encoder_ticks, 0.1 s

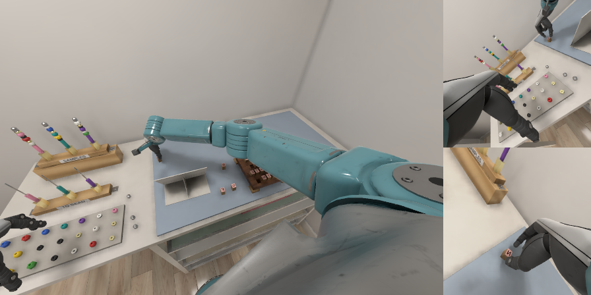R joints 74 11 -77 56 40 -58 48, 662 -74 55, 0 0 -100, 100 7 0, 15, tips 15 25 125, 15 68 126, 7 44 74. L joints -36 122 25 135 49 -42 80, 428 256 160, 0 0 -100, -98 20 0, 96, tips 15 12 123, 21 -106 124, 4 -106 125. Torso joints 333. Base. Head -35 45. Camera 126 -46 551, 58 -41 -71, -57 -82 0
2892,2168,1177,2680,2509,1388,2596,15,15,25,125,15,68,126,7,44,74,1633,3441,2334,3580,2600,1567,2959,96,15,12,123,21,-106,124,4,-106,125,333,0,0,2048,1650,2560

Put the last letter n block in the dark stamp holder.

2876,2152,1175,2649,2497,1414,2594,16,15,25,125,15,68,126,7,44,74,1634,3441,2334,3580,2600,1567,2959,96,15,12,123,21,-106,124,4,-106,125,333,0,0,2048,1651,2560
